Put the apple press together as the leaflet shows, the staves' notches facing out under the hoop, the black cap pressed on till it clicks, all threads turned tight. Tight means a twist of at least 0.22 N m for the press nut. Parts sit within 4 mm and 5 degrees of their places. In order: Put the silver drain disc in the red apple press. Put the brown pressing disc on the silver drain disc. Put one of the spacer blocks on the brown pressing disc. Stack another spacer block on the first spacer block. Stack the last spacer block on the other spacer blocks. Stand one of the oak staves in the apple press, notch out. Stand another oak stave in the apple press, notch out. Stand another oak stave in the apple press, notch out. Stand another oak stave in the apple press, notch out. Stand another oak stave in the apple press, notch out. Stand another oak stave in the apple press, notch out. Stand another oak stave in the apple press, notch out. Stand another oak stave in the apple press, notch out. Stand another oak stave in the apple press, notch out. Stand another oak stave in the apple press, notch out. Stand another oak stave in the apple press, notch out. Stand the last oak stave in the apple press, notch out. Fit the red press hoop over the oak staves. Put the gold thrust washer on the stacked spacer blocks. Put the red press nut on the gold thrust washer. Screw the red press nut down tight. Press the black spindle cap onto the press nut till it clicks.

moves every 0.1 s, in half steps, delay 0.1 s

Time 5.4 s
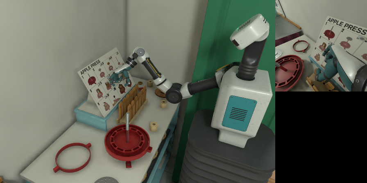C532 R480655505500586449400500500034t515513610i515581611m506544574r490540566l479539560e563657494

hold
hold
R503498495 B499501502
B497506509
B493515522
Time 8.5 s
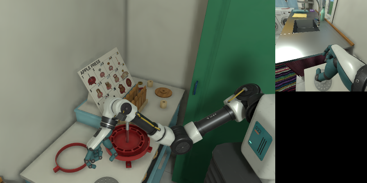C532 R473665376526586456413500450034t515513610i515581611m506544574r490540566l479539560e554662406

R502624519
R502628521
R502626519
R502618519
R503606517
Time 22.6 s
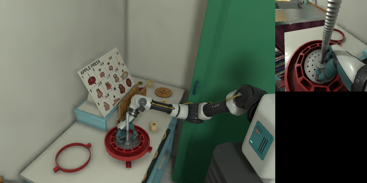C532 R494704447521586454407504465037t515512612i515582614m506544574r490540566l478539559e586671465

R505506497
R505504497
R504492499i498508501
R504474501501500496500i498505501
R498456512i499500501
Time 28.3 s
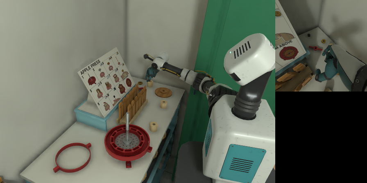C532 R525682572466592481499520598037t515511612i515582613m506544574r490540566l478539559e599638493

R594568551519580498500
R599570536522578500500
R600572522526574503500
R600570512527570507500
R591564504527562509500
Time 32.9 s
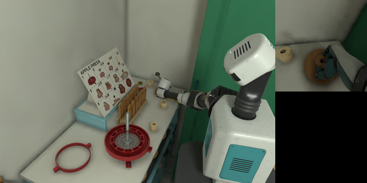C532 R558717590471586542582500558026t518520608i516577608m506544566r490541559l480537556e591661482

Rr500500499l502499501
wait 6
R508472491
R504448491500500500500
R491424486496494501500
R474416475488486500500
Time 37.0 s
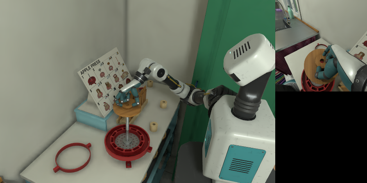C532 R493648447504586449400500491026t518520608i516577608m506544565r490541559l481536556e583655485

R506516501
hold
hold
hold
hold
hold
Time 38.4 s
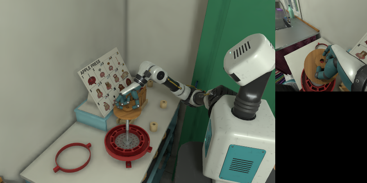C532 R494652447504586449400500491026t518520608i516577608m506544565r490541559l481536556e584657484

R506508499
R506508499
R508508500
R508508500
R508508502
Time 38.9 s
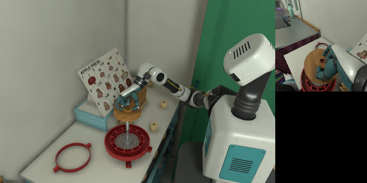C532 R494654446504586450400500491026t518520608i516577608m506544565r490541559l481536556e585659483

R506508501
R506508501
R506508501
hold
hold
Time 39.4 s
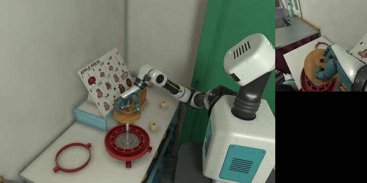C532 R494656446505586450400500491026t518520608i516577608m506544565r490541559l481536556e586660482

hold
R506522501
R506546501
R506572499
R506584499
R504592499
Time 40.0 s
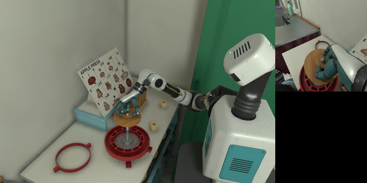C532 R494667446505586450400500491026t518520608i516577608m506544565r490541559l481536556e590666477

R504594499
R504594499
R504592499
R504584501
R504572501
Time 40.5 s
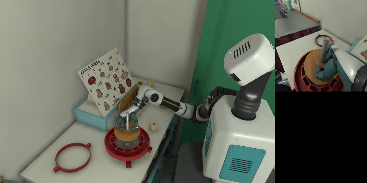C532 R494688446504586449400500491026t518520608i516577608m506544565r490541559l481536556e593677467

R504552501
R504532499
R504520499
R504516499
hold
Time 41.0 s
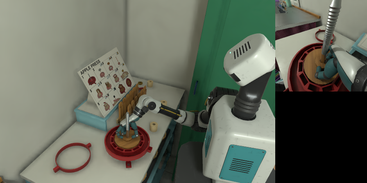C532 R494701446504586449400500491026t518520608i516577608m506544565r490541559l481536556e595682460

R502502500
hold
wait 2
Rt500514496i503486495l500500501
Rt499500500i500499500l500500501
Rt500498500i500502500l501500500
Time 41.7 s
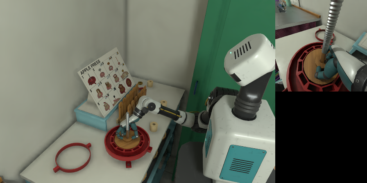C532 R494702446504586450400500491027t518519608i516577608m506544565r490541559l480536557e595682459

Rt498496500i498504503l501500500
R504500499t497493504i499507508m500500502r500500502l500501500
Rt496493504i499507508m500500505r500500503l499502502
R504504499500500498500t498495504i499509508m500500506r500500504
Rt498498502i499509506m500500506r500500502
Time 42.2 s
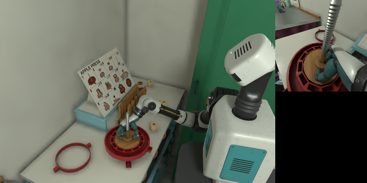C532 R494700447503586450400499491035t516512611i516579614m506544570r491540561l479538558e595682460

Ri498510505r500500502l500501501
Rt498499501i498511504r500500502
Ri498511502m500500501
Rt500503500i499504501r499500503
R506514499t500507499i499497499m500500499r499500500l500501499
R506512499t501512498i500490498m500500497r500500497l500500497
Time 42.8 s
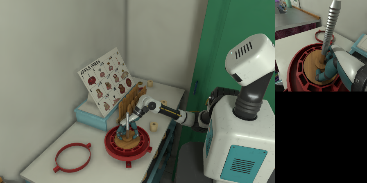C532 R493700446503586450400498491035t515512612i516581616m506544574r490540565l479539559e595682460

R506510499t500513498i500488498r500500497l501500497
R508504500t500509498i500490499m500500497r500500497l501500497
R506500499t500507498i500495499m500500497r500500497l501501498
R506498499t501505498i500496499m500500497l500500498
R505488507t501503499i500496499m500500497r500501497l500500498
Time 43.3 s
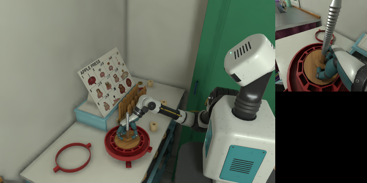C532 R493700446504586450400499491027t515518611i516577615m506544569r490540560l479540555e595682460

R504470521t501502499i500497499m500500497l500500498
R502458533t500501499i500499499m500500497r500501497l500501498
R502460539t500499499i500501499m500500497
R502474531t499492502i499507499m500500506r500499506l500499505
R503486515m500501508l500499505
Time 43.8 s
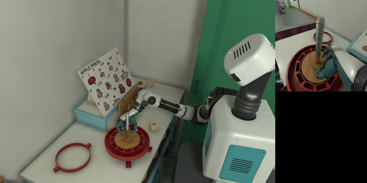C532 R493693453505586450400500491026t516519609i516576614m506544565r490541557l478540552e595674470

hold
R504498499m500500504l500500502
Rr500500502
Rl501500502
Rt501498503i500503504m500500505
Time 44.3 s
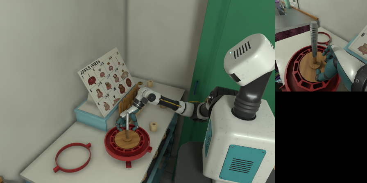C532 R493692454505586450400500491036t515512612i515581613m506544574r490540565l478539558e595673471

Rt502491509i502511510m499505523
Rt500483511i505519511m499529544r500500501
Rt500481508i507516507m500554544
Rt500485503i506511502m501552527
Rt501493500i504505499m501537507
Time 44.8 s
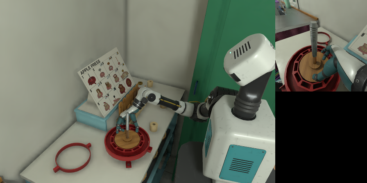C532 R493692454505586450400500491083t516493623i521602625m505581623r490540566l479539559e595673471

Rt499497500m501516500
Ri501501500
hold
Rm500501500
hold
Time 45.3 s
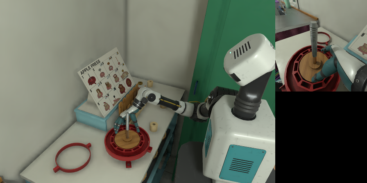C532 R493692454505586450400500491096t515488623i524606624m506606625r490540566l479539559e595673471

Rt500502501m500499500
R504490511500508500500t500516501i500488501m500488500
R502476529502522498500
R501456555503540496500t500512501i500488500m500488500
R503440576503556495500t500505500i500490500m500489500
R504426595504566493500t500502499i500495500m500495500
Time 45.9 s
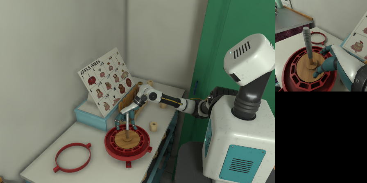C532 R492688459499587450400502505076t515503626i524593625m506594625r490540566l479539559e598669475

R504418603505572493500t500500498i500495500m500495500
R504416603505570495500i500497500m500496500
R506416601505568497500t501517499i500489499m500488498r500500498l500500498
R506414603504564499500t500503500i500499500m500499500r499500500l500500501
R508416602504558499500t500508500i500497500m500497500l500500499
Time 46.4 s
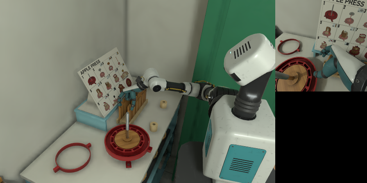C532 R489667486476589461422506562053t515512625i523580625m506581625r490540565l479539559e602646490

R509416600504554501500t499494500i500505500m500505501r500500501l500500501
R509416598504550503500i500503500
R507418597505550503500
R506420595505548503500
R502420592504548501500
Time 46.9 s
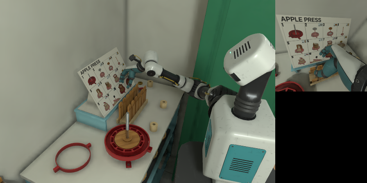C532 R487646512461590479457502590061t515509625i524585625m506585625r490540566l479539560e584650488

R500420592502548500500
R498422591502550502500
R498422591504550503500
R499426587504548501500
R500432582502546500500
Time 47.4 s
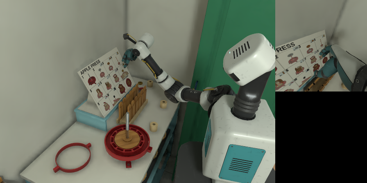C532 R486626538454589499498500600062t515508625i524585625m506585625r490540566l479539560e552642480

R500446563502538500500
R500460543502526500500
R500478520502514500500
R501490504
hold
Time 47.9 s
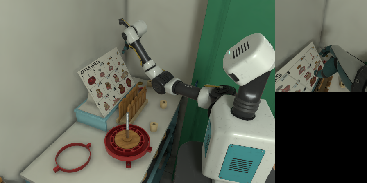C532 R486615552455589511523500597062t515508625i524585625m506585625r490540566l479539560e541629477

hold
hold
B500499498
B499493488
B496484470
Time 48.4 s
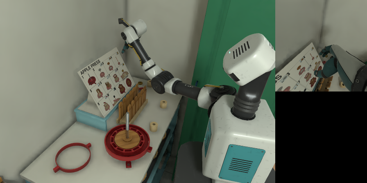C532 R487615553455589512524499597062t515508625i524585625m506585625r490540566l479539560e543629478

R512502502500502502500 B494476453
B493471445
B493472448
B494478459
B497488477
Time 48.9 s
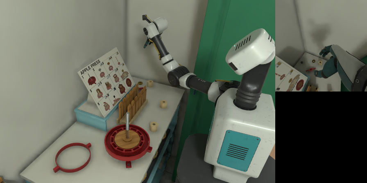C532 R528616581457588519540500592062t515508625i524585625m506585625r490540566l479539560e569630495

hold
hold
hold
hold
hold
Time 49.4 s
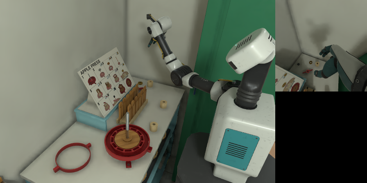C532 R528615580458588520541499591062t515508625i524585625m506585625r490540566l479539560e570629496

hold
R505500495
hold
hold
hold
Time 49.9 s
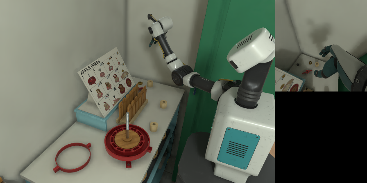C532 R529616581458588520541499591062t515508625i524585625m506585625r490540566l479539560e570630496

R505502495
R507510495e481496494
R505520495e481508494
R503532495e478520496
R503540496500500500500e478530496
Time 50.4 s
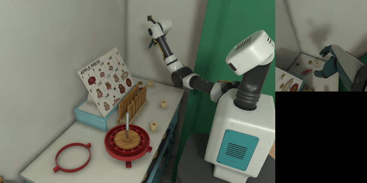C532 R529619581458588520541499591062t515508625i524585625m506585625r490540566l479539560e570633496

R503550496e480540498
R503558495e484548499
R503552495e484544499
R505544495e480538498
R505542495e478536500
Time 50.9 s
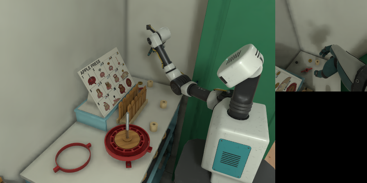C532 R529633581458589520541499591062t515508625i524585625m506585625r490540566l479539560e570647497

R503542495500500500500e478538500
R503546496e478540500
R505544497e478540500
R505546495e477542502
R505544495e477542502
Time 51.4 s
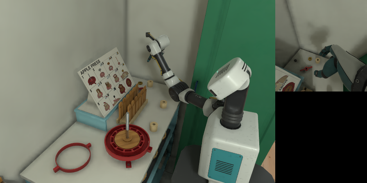C532 R529644581458589519541499591062t515508625i524585625m506585625r490540566l479539560e570660499

R503544495e477544502
R503546496e477546502
R505546497e477546502
R505548497e479548504
R505544495e479548504
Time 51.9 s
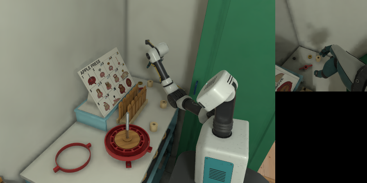C532 R529655581458589519541499591062t515508625i524585625m506585625r490540566l479539560e569671501

R505546495e479548504
R505544495e477548504
R505542495e477548504
R505540495e476546506
R505534495e475544505
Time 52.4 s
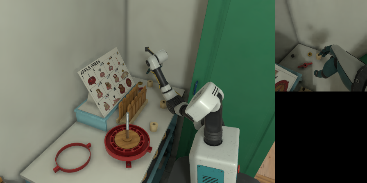C532 R529667581458589520541499591062t515508625i524585625m506585625r490540566l479539560e569687504

R505524495e471536504
R507512495e473522503
R507500495502500502500
hold
hold
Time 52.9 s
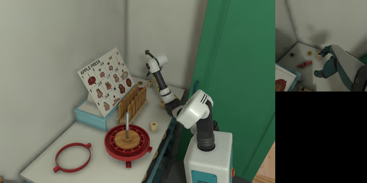C532 R529669580457588520541499591062t515508625i524585625m506585625r490540566l479539560e568692506

hold
hold
R506520513
R510536531
R516558554498502500500
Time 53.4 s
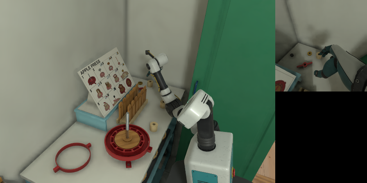C532 R530673584458588520541499591062t515508625i524585625m506585625r490540566l479539560e570693507

R519570571
R521582582
R522588586
R521584580500502502500
R519574569
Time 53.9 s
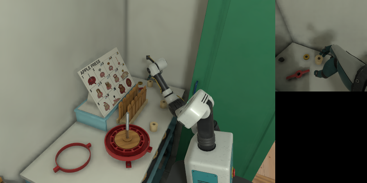C532 R533690602458589519541500591062t515508625i524585625m506585625r490540566l479539560e574693508

R515556550
R511538529
R508520510
hold
hold
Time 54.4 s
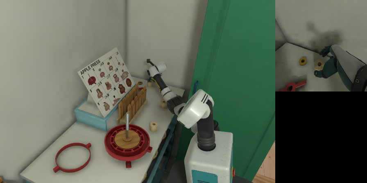C532 R535701614457589519542501591062t515508625i524585625m506585625r490540566l479539560e571688508

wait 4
R506500489
hold
hold
R509518487502502500500
R511536488
R512548490
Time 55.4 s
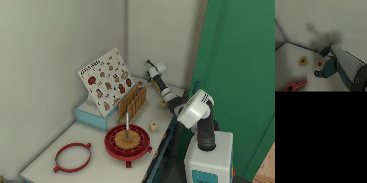C532 R535704613458589520542500591062t515508625i524585625m506585625r490540566l479539560e572691508

R512538492
R508522491
R508508491
R506500489
hold
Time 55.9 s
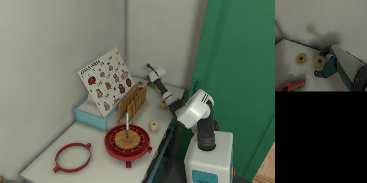C532 R535710613458588520542500591062t515508625i524585625m506585625r490540566l479539560e574695507

hold
hold
R507500493t500505500i500495500m500495500
R507500493502500502500
Ri500495500m500495500
Rt500504500i500495500m500495500
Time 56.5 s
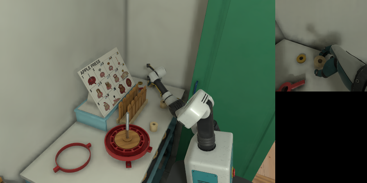C532 R535710614457588520542500591053t515513625i524580625m506580625r490540566l479539560e575695507

R508500491t500504500i500495500m500495500
Rt500504500i500495500m500495500
Rt500504500i500495500m500495500
Rt500504500i500495500m500495500
Rt501500500i500500499m500495500
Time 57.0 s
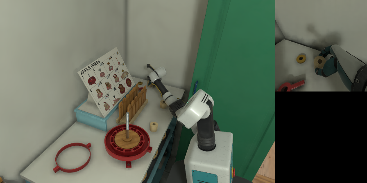C532 R535710614457588520542500591042t515516625i524574626m506573626r490540566l479539560e574695507

Rt500503499i500498499m500499499
Rt501511498i500495499m500497498r500500498l500500498
Rt501518497i499492499m500494498r500500497
Rt501518497i499491499m500492498l501500497
Rl502498499
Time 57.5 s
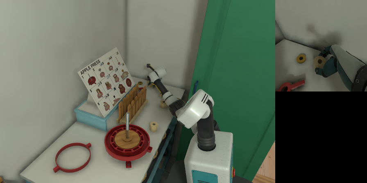C532 R535710614457588520542500591040t515518624i524573625m506572625r490540564l479539557e574695507

Rl502498499
hold
Rl501499500
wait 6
R508478491
R507458487
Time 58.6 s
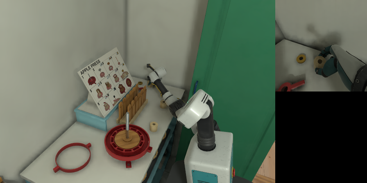C532 R535709614457588520542500591040t515518624i524573625m506572625r490540563l480537557e574694508

R499440475
R490440459
R480436445
R478440436
R482452446
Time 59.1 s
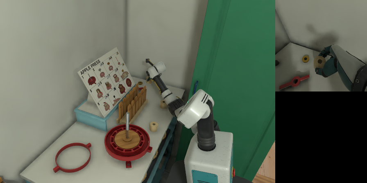C532 R532696606457588520542500591040t515518624i524573625m506572625r490540563l480537557e573693507

R488466459
R496484477
hold
hold
R505498495
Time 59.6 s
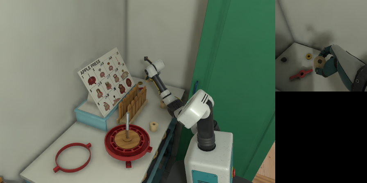C532 R529690600457588520542500591040t515518624i524573625m506572625r490540563l480537557e571694507

R505492495
R505484493e475474491
R507472493e478460489
R507462493e478446487
R507458493e476438485
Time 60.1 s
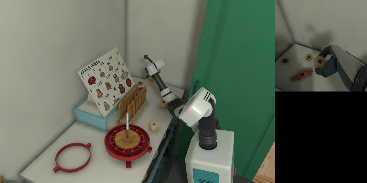C532 R529686600457588520542500591040t515518624i524573625m506572625r490540563l480537557e571691506

R505452493e476430485
R505446493e474424485
R505448495502500502500e474424485
R505452495e476426485
R505456493e478426486
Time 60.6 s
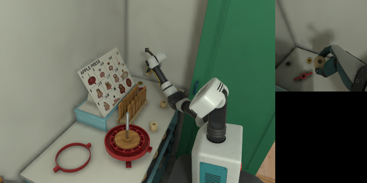C532 R529672600456587520542500591040t515518624i524573625m506572625r490540563l480537557e571674504

R506454491e477424483
R505452493e477420483
R505454493e476418485
R507456493500502500500e476418485
R508454491e478418486
